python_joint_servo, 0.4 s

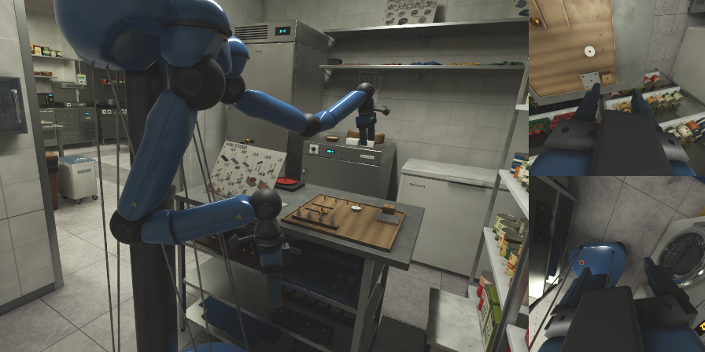R joints 0 -31 140 0 -100 -4, 268 -215 918, 15 0 -99, 8 -100 1, 94. L joints 28 63 61 0 -109 108, 679 541 1200, 23 13 -97, 67 70 25, 58. Torso joints 735. Base. Camera 243 -866 1383, -2 96 -26, 100 4 5
right.servo_j([0.000, -0.548, 2.452, 0.001, -1.753, -0.076])
right.gripper.move(0.094)
left.servo_j([0.495, 1.103, 1.060, -0.005, -1.902, 1.877])
left.gripper.move(0.058)
torso.move(0.735)
base.move(0.000, 0.000, 0.000)

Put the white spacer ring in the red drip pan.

right.servo_j([-0.001, -0.549, 2.453, 0.001, -1.753, -0.075])
left.servo_j([0.492, 1.084, 1.075, -0.014, -1.897, 1.831])
